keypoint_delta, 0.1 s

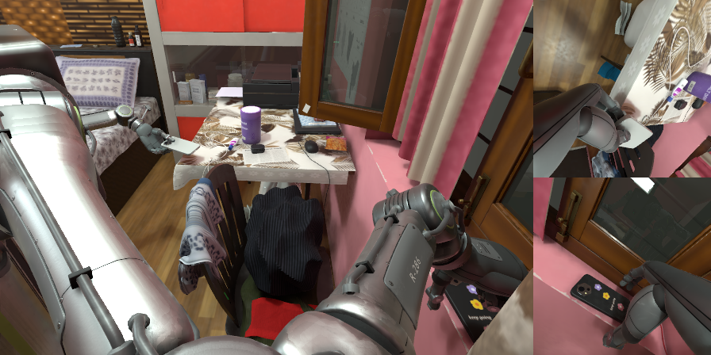R 341 437 297, 21 98 0, 98 -21 -1, 98, tips 18 -3 148, 28 113 149, 7 114 149, -12 48 79, -26 46 71. L -411 576 1156, 87 -4 -49, -15 -97 -18, 4, tips 16 -41 148, 26 -64 149, 5 -63 149, -15 -61 143, -33 -60 130. Camera 1400, 0 55 84, 100 0 0

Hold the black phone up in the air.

R500500500504499500496501500t500499500m500500500r500500500l500500500 L500500500501504501500495499t499466485i498518492m501511494r501504499l500500500
